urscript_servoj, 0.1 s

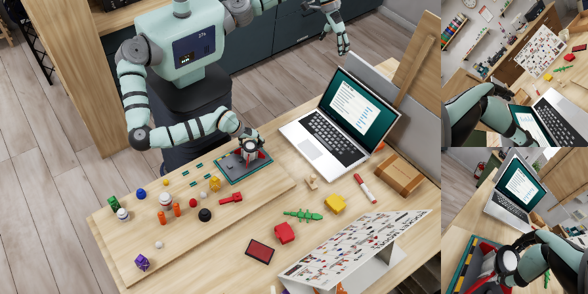R joints 58 36 -63 106 73 -68 38, 430 13 111, 1 2 -100, 52 85 2, 51, tips 12 10 104, 18 73 105, 3 73 105. L joints 83 95 -47 110 123 -101 70, 437 340 440, 0 0 -100, -100 0 0, 81, tips 13 10 103, 18 -89 104, 3 -90 105. Torso joints 351. Base. Camera 1097 -550 1254, -51 32 -80, 56 83 -2
servoj([1.0127, 0.6324, -1.0910, 1.8522, 1.2706, -1.1888, 0.6700]) # right
rq_move(93) # right
set_thumb([0.012, 0.010, 0.104]) # right
set_index([0.018, 0.073, 0.105]) # right
set_middle([0.003, 0.073, 0.105]) # right
servoj([1.4562, 1.6578, -0.8255, 1.9264, 2.1516, -1.7576, 1.2304]) # left
rq_move(0) # left
set_thumb([0.013, 0.010, 0.103]) # left
set_index([0.018, -0.089, 0.104]) # left
set_middle([0.003, -0.090, 0.105]) # left
set_torso([0.351])
set_base([0.000, 0.000, 0.0000])

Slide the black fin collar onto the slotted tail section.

servoj([1.0045, 0.6280, -1.0944, 1.8466, 1.2589, -1.1816, 0.6647]) # right
rq_move(142) # right
set_thumb([0.013, 0.029, 0.102]) # right
set_index([0.017, 0.061, 0.104]) # right
set_middle([0.004, 0.067, 0.104]) # right
set_base([0.000, 0.000, 0.0002])
